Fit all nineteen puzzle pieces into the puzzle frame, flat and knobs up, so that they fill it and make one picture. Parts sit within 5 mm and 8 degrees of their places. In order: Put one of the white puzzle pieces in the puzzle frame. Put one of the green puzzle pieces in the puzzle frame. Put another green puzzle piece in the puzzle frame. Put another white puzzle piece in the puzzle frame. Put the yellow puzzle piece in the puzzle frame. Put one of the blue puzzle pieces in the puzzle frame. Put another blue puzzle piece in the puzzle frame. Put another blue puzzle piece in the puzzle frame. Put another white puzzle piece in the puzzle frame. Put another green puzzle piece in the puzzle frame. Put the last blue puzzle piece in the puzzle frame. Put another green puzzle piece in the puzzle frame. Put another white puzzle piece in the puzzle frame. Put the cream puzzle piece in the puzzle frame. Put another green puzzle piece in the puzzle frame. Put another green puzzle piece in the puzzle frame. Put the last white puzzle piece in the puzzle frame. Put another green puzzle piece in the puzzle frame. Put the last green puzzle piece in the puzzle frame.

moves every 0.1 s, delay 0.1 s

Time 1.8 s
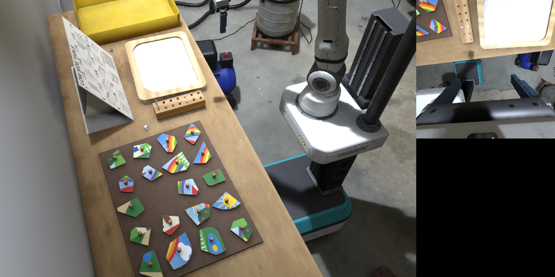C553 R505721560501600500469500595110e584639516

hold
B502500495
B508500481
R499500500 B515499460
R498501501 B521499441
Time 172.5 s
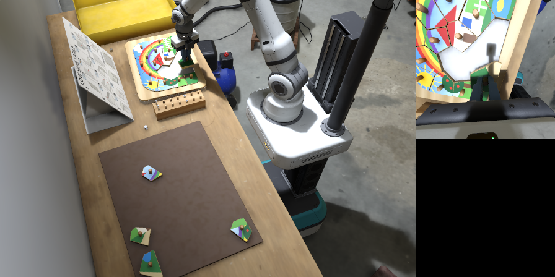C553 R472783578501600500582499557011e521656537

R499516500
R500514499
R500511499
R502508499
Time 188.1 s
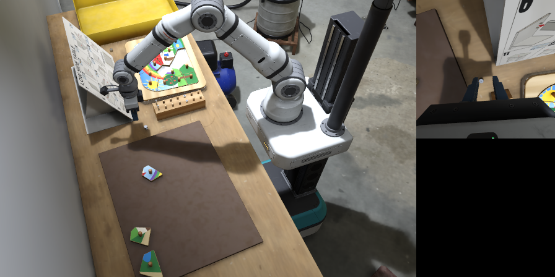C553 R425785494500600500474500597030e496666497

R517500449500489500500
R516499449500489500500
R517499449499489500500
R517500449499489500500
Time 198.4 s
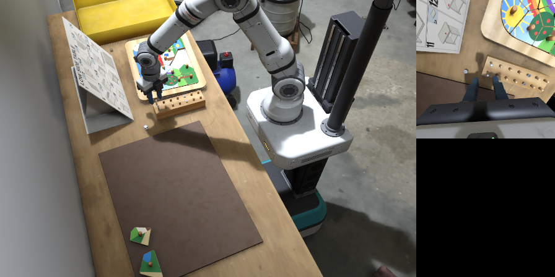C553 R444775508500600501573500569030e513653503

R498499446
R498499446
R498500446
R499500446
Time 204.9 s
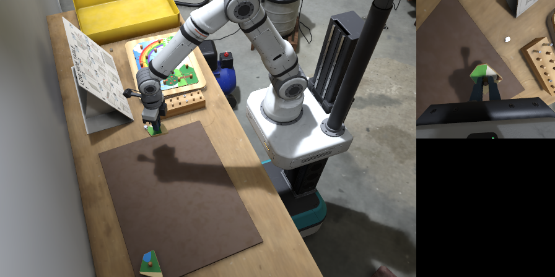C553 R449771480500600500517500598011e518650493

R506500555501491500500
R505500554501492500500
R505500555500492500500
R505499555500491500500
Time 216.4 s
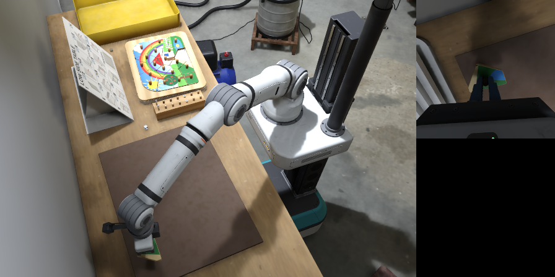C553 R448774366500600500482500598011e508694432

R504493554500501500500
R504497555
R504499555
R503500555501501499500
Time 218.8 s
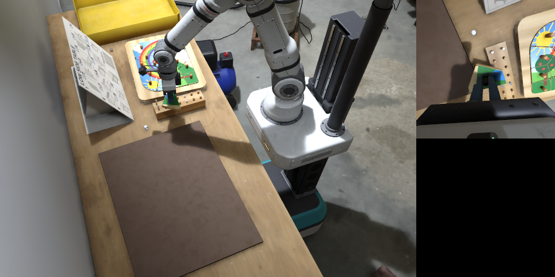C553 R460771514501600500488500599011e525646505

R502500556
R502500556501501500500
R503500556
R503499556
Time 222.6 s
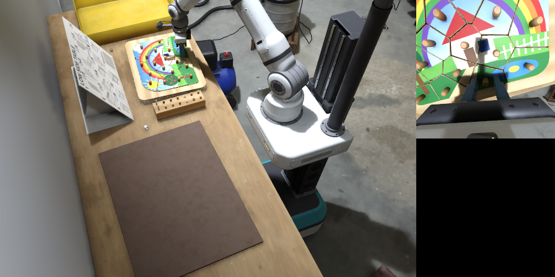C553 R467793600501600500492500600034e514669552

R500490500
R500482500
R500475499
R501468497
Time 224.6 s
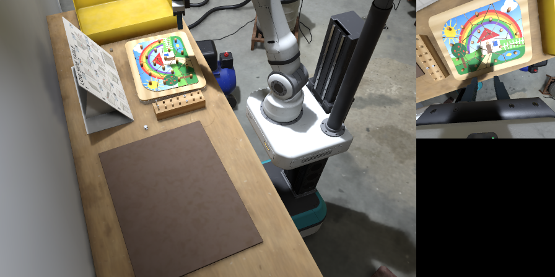C553 R468746589500600500492500600034e531649531

hold
hold
hold
hold
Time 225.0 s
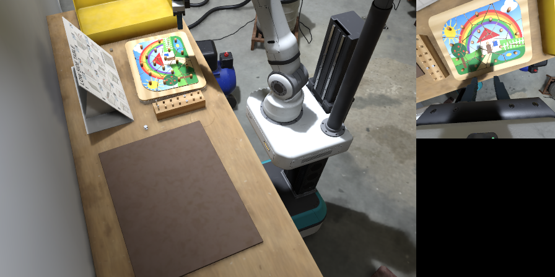C553 R468746589500600500492500600034e531649531

done
